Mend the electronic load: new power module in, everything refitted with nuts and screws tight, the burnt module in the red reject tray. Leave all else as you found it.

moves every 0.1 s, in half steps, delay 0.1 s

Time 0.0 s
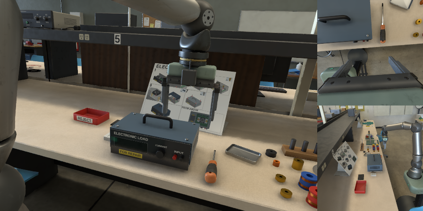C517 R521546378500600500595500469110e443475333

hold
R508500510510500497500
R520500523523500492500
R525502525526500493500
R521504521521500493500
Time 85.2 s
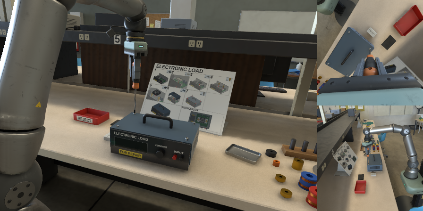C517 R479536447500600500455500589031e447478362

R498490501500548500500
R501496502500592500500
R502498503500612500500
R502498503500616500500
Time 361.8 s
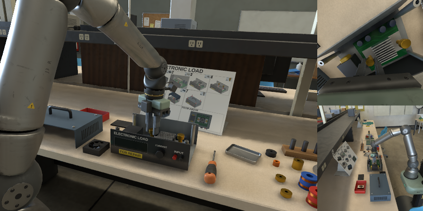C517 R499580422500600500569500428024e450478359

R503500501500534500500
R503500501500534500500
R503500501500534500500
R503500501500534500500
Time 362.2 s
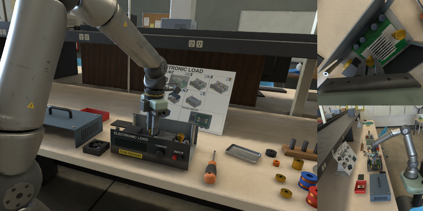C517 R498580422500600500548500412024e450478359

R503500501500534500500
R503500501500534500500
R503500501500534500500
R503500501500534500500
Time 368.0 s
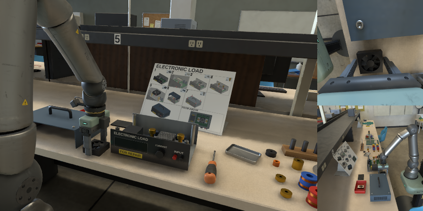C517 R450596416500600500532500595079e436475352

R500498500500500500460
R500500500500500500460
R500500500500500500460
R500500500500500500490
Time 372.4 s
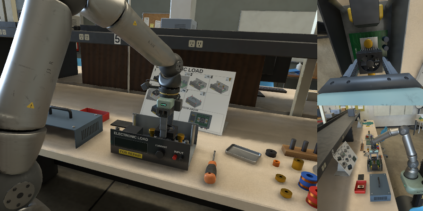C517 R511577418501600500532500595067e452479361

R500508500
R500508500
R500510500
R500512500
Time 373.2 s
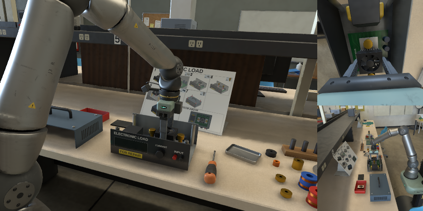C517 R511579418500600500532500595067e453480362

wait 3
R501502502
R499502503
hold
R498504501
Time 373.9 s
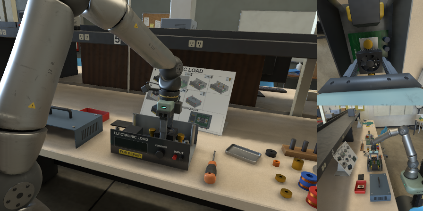C517 R511579418500600500532500595067e453480362

R497500499
R499498498
R501500497
R501500497
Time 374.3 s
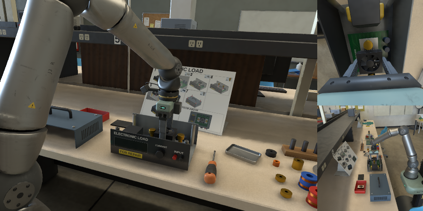C517 R511580418501600500532500595067e453480362

R501500497
R503500498
hold
R503500501
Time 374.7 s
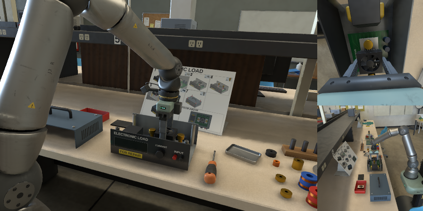C517 R511580418501600500532500595067e453480362

R501500502500500500500
hold
hold
R500500500
R499504498
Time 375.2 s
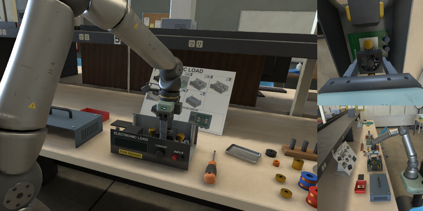C517 R511580418500600500533500595067e453480362

R499508498
R500506500
hold
hold
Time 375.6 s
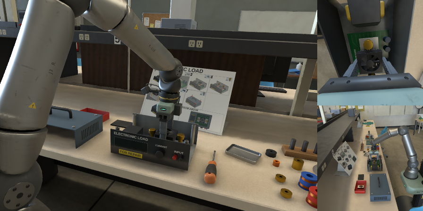C517 R511581418500600500532500595067e453480362

R500502500500500500511
hold
hold
hold
R498488501
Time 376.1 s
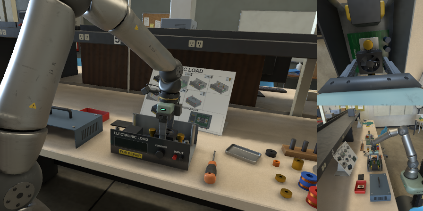C517 R511581418500600500533500595078e453480363

R498464501
R500438500
R498416501
R481418506
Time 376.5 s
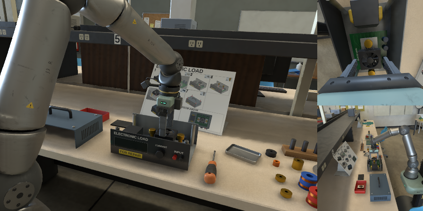C517 R511574418500600500533500595078e451479360

R446444514
R419468522
R404480528
R400486530
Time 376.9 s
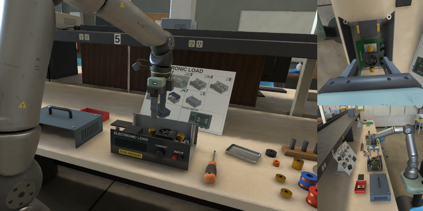C517 R500560421500600500533500595078e445476354

R399488529
R398488527
R398488527
R397486530
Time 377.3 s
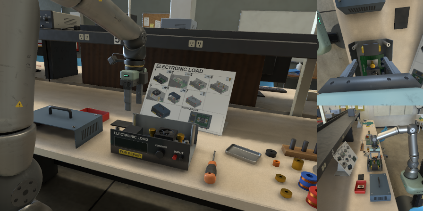C517 R478557427501600500533500595078e439475349

R398486531
R400486530
R399488529
R399488529
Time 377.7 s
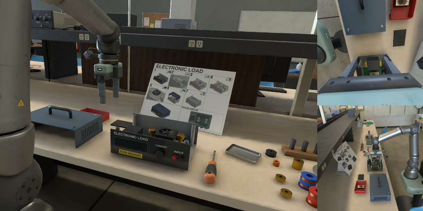C517 R456554434501600500533500595078e435474348

R399488529
R399486529
R399486529
R402488529501498502500
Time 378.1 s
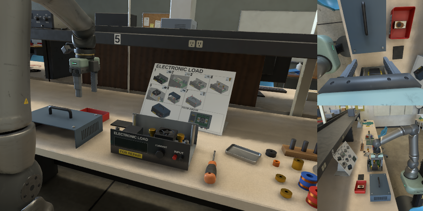C517 R433551440501600500533500595078e433475351

R407488527
R422490520
R444494515
R468496509
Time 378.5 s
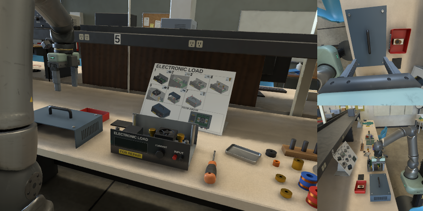C517 R414549446500600500532500595078e431476358

R487498505
hold
hold
hold
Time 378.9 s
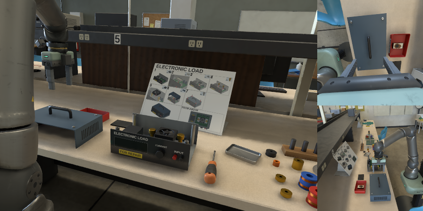C517 R409548447500600500532500595078e430477360

R496526500500500500462
R492556502
R486582503
R484592504
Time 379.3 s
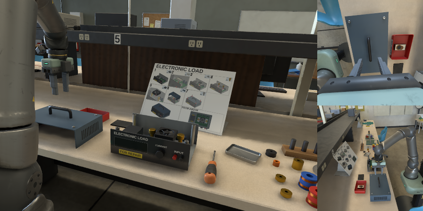C517 R408557447500600500532500595040e430477361

R488582502
R494564501
R497548499
R498536501
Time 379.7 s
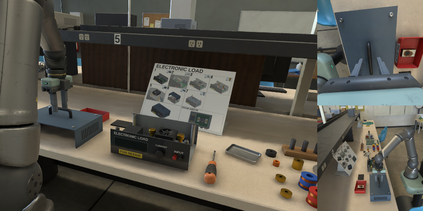C517 R406573448500600500532500595040e429479367

R500520500
hold
hold
R500500500500500500460
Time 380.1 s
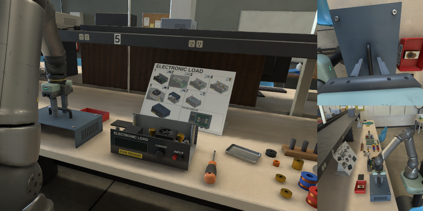C517 R406577448500600500532500595040e429480369

hold
hold
hold
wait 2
R500474500
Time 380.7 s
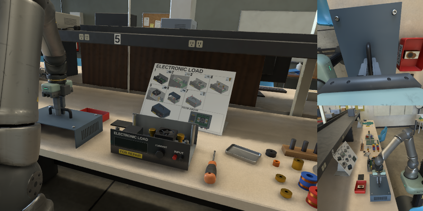C517 R406577448500600500532500595012e429480369

R500446500
R500414500
R502394499
R503388498
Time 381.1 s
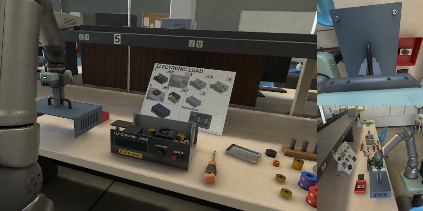C517 R406564448500600500532500595012e429478366

R511400496
R543436490
R576468480
R597488473
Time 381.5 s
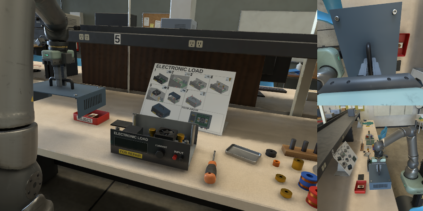C517 R412547446500600500531500595012e430476359

R603494470
R605496471
R605496471
R603498470
